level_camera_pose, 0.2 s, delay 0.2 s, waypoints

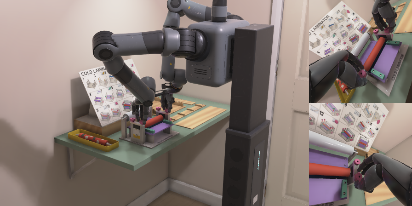R 66 674 1988, 0 100 0, -41 0 91, 28, tips 17 25 123, 25 69 125, 6 69 124, -13 40 66. L -58 674 1820, 0 100 -1, 41 -1 -91, 28, tips 17 -24 124, 25 -68 125, 6 -68 125, -13 -40 66. Base. Camera 799, 0 31 95, 100 0 0
R517668747500600500459500591028t500500500i500500500m500500500r500500500 L485669705500600499541499409028t500500500i500500500m500500500r500500500 B500500500

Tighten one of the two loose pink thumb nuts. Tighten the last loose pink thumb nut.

R516669747500600500460500591021t500501500i500493500m500494500 L485669705500600499541499409002t501479495i499511498m500512497r500499499
